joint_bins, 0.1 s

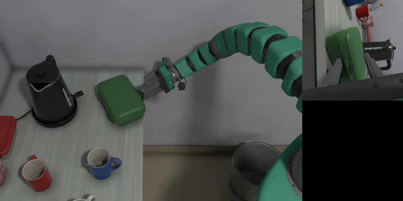R joints 30 31 -3 13 75 26 -53, 697 3 78, 30 91 -30, 9 29 95, 53. Torso joints 432. Camera 78 594 1083, 44 -45 -78, -71 -70 0

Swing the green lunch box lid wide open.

127 128 128 128 129 128 128 122 128
